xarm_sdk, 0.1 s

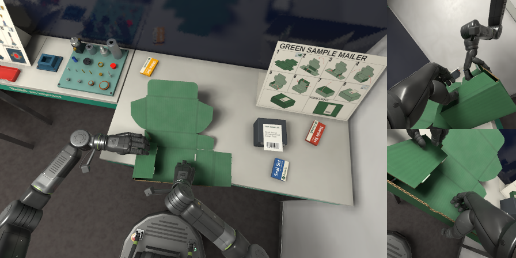R 419 -64 821, -11 0 -99, 99 9 -11, 71, tips 15 7 125, 22 96 124, 4 91 124, -12 83 122, -28 85 109. L 484 91 903, 7 -71 -70, -7 70 -71, 22, tips 15 -28 125, 21 -66 125, 4 -65 125, -12 -66 122, -28 -69 109. Base. Camera 328 -133 1715, 33 6 -94, 18 -98 0
right.set_servo_cartesian([419.2, -64.4, 820.7, -173.9, -0.4, 95.4])
right.set_gripper_position(629)
right.move_thumb(14.9, 7.5, 124.6)
right.move_index(22.2, 95.8, 124.2)
right.move_middle(4.5, 91.2, 123.8)
right.move_ring(-12.4, 83.2, 122.0)
right.move_little(-27.9, 85.2, 109.5)
left.set_servo_cartesian([484.2, 91.0, 903.5, -134.6, 0.0, -174.1])
left.set_gripper_position(198)
left.move_thumb(15.4, -28.2, 124.6)
left.move_index(21.1, -65.8, 125.0)
left.move_middle(3.9, -65.3, 125.4)
left.move_ring(-12.3, -66.4, 121.5)
left.move_little(-27.8, -68.6, 109.4)
base.move(0.0, 0.0, 0.0)

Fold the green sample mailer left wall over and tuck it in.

right.set_servo_cartesian([411.8, -68.0, 805.0, -170.0, 0.4, 95.4])
right.set_gripper_position(495)
right.move_thumb(14.8, 8.3, 124.6)
right.move_index(21.2, 86.5, 125.4)
right.move_middle(4.4, 89.7, 125.1)
right.move_ring(-12.5, 83.0, 122.0)
right.move_little(-27.9, 85.3, 109.3)
left.set_servo_cartesian([484.7, 92.8, 899.3, -134.8, 0.0, -174.0])
left.set_gripper_position(315)
left.move_thumb(12.8, -15.9, 125.6)
left.move_index(21.0, -66.0, 125.0)
left.move_middle(3.9, -65.5, 125.4)
left.move_ring(-12.3, -66.5, 121.5)
base.move(0.1, 0.1, 0.0)
